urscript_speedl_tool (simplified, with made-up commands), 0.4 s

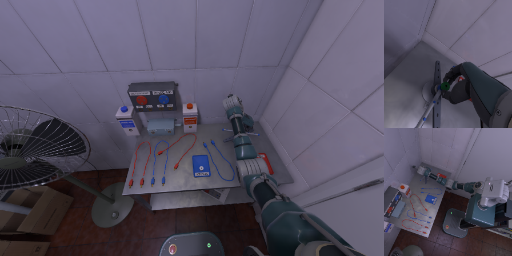R 298 577 515, 0 100 -1, 100 0 -2, 19, tips 16 29 124, 25 63 125, 6 63 125, -10 42 56, -22 41 51. Base. Camera 679, 0 74 67, 100 0 0

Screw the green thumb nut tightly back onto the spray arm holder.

speedl(in_tool([0.000, 0.001, 0.000, 0.00, 0.00, -0.06]), a=5)
rq_move(193)
set_thumb([0.000, -0.039, 0.008])
set_index([0.007, 0.025, 0.006])
set_middle([0.001, 0.018, 0.006])
set_ring([0.000, 0.000, 0.000])
set_little([0.000, 0.000, 0.000])
set_base([0.000, 0.000, 0.000])
